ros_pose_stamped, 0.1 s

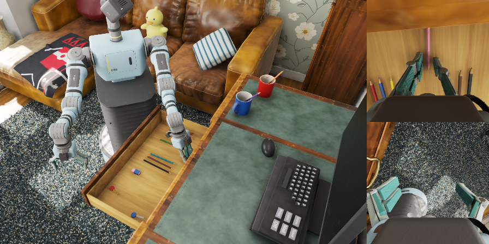R 552 -320 67, 3 -7 -100, -17 -98 7, 120. L 614 208 24, 21 18 -96, 65 -76 0, 25. Camera 1423 -44 1139, -67 19 -72, 28 96 0
right_pose: {position: {x: 0.5519, y: -0.3196, z: 0.0668}, orientation: {x: 0.995, y: -0.086, z: 0.019, w: 0.036}}
right_gripper: {position: 0.1200}
left_pose: {position: {x: 0.6142, y: 0.2076, z: 0.0236}, orientation: {x: -0.928, y: -0.346, z: -0.130, w: 0.051}}
left_gripper: {position: 0.0246}

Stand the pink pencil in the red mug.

right_pose: {position: {x: 0.5523, y: -0.3194, z: 0.0666}, orientation: {x: 0.995, y: -0.086, z: 0.018, w: 0.036}}
left_pose: {position: {x: 0.6149, y: 0.2079, z: 0.0205}, orientation: {x: -0.928, y: -0.345, z: -0.130, w: 0.050}}
left_gripper: {position: 0.0076}
